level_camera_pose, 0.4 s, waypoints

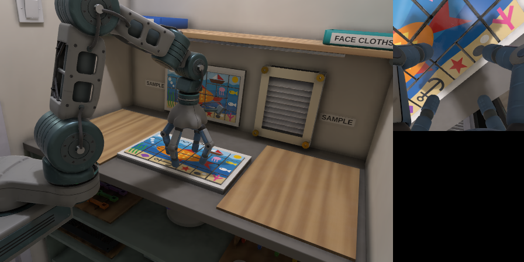R -9 382 766, 0 100 0, -47 0 -88, 94, tips 0 -57 158, 55 0 158, 0 56 158, -56 0 158. Base. Camera 455, 2 37 93, 100 -6 0
R498596441500600500453500412094t500500500i500500500m500500500r500500500 B500500500

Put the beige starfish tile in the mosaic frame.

R490579427499600500464500407110t500493499i509500500m500509500r491500500
